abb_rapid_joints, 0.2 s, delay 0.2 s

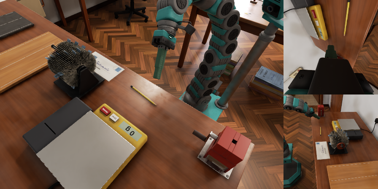R joints 29 -2 4 16 31 30 75, 481 -70 1008, 68 32 -66, -73 25 -63, 0. Torso joints 208. Camera 833 139 1407, -50 -38 -78, -63 77 2
MoveAbsJ [29.4,-2.0,3.9,16.5,30.6,29.8,75.1], vmax, fine, tool0;
g_MoveTo 0.0;
Set_torso [207.9];

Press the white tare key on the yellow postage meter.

MoveAbsJ [29.5,0.5,-2.6,14.1,28.5,27.0,75.9], vmax, fine, tool0;
g_MoveTo 0.3;
